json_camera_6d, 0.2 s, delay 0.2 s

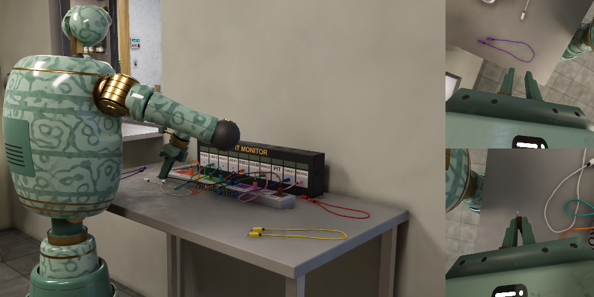R -207 91 1752, -42 86 30, 38 -13 92, 11. L -513 -142 2087, 25 97 2, -51 15 -85, 23. Base. Camera 1311, 0 -98 -18
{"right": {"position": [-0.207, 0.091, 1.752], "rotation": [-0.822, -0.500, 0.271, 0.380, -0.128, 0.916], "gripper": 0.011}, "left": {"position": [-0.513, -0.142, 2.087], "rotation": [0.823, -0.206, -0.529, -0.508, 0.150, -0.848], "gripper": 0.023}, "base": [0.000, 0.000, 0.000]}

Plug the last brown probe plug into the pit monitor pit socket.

{"right": {"position": [-0.164, 0.031, 1.711], "rotation": [-0.709, -0.449, 0.543, 0.633, -0.068, 0.771], "gripper": 0.000}, "left": {"position": [-0.513, -0.142, 2.087], "rotation": [0.823, -0.205, -0.529, -0.508, 0.150, -0.848], "gripper": 0.023}, "base": [0.000, 0.000, 0.000]}
